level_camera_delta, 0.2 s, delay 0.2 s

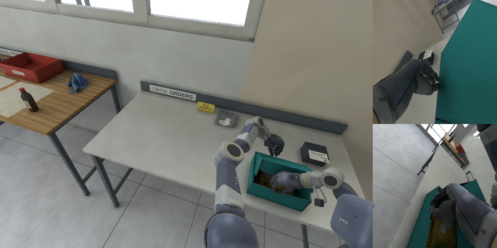R 448 800 457, -6 99 11, -91 -10 40, 3, tips 15 38 124, 21 56 126, 4 56 126, -12 57 122, -33 57 110. L 503 783 666, 18 98 -8, -98 18 -4, 4, tips 16 -37 125, 21 -56 126, 4 -56 125, -13 -56 122, -27 -59 109. Base. Camera 923, 2 66 75, 100 -4 0

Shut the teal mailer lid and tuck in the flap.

R502500506500501500501t500500500i500500500m500500500r500501500l496498499 L500504498499500500505t503505501i500500500m500500499r500500500l500500500 B500500500
